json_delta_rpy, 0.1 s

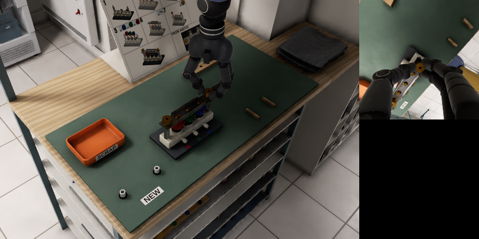R 719 -93 129, -4 -2 -100, -90 -43 5, 12, tips 0 -19 176, 15 16 178, -15 15 177. Base. Camera 297 534 785, 44 -54 -72, -75 -66 4

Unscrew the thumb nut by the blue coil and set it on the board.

{"arm": {"position": {"x": 0.0, "y": -0.6, "z": 0.4}, "rotation": {"roll": 0.0, "pitch": 0.0, "yaw": 3.8}, "grip": 0.00}}
